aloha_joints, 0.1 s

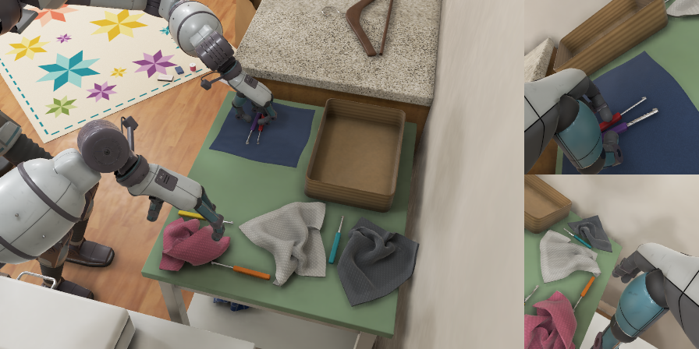R joints 85 61 -44 121 -125 86 -132, 699 -291 208, 0 0 -100, 100 0 0, 119, tips 21 -14 152, 30 130 154, 6 130 155. L joints 72 52 -51 116 35 -77 54, 719 225 17, 0 0 -100, -100 -1 0, 9, tips 24 -37 133, 26 -77 136, 9 -55 81. Torso joints 400. Camera 1004 -855 1079, -16 63 -76, 97 23 -1
[1.254, 0.905, -0.890, 2.025, 0.610, -1.345, 0.938, 0.07, 0.024, -0.037, 0.133, 0.026, -0.077, 0.136, 0.009, -0.055, 0.081, 1.486, 1.068, -0.765, 2.118, -2.184, 1.508, -2.305, 1.00, 0.021, -0.014, 0.152, 0.030, 0.130, 0.154, 0.006, 0.130, 0.155, 0.400]

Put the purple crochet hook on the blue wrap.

[1.289, 0.898, -0.874, 2.041, 0.647, -1.401, 0.929, 0.07, 0.024, -0.036, 0.133, 0.026, -0.079, 0.135, 0.009, -0.054, 0.087, 1.486, 1.069, -0.765, 2.117, -2.184, 1.507, -2.306, 1.00, 0.021, -0.014, 0.152, 0.030, 0.130, 0.154, 0.006, 0.130, 0.155, 0.401]
